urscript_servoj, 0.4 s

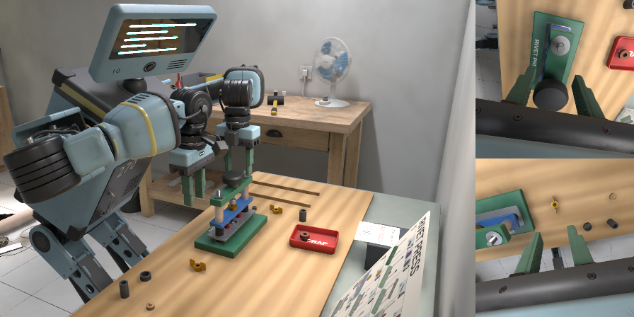R joints 139 57 -88 120 108 -100 74, 424 -253 1008, 0 0 -100, -15 -99 0, 36. L joints 139 8 -90 91 -73 91 -18, 457 -32 999, 1 -1 -100, 98 -19 1, 53. Torso joints 354. Base. Camera 773 -1002 1390, -29 90 -33, 95 31 -1
servoj([2.4340, 0.9884, -1.5313, 2.0898, 1.8826, -1.7492, 1.2882]) # right
rq_move(172) # right
servoj([2.4244, 0.1443, -1.5775, 1.5950, -1.2686, 1.5952, -0.3079]) # left
rq_move(133) # left
set_torso([0.354])
set_base([0.000, 0.000, 0.0000])

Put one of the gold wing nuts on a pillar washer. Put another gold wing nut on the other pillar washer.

servoj([2.4342, 0.9865, -1.5314, 2.0889, 1.8827, -1.7494, 1.2890]) # right
servoj([2.4311, 0.1797, -1.4940, 1.5809, -1.2561, 1.6891, -0.7447]) # left
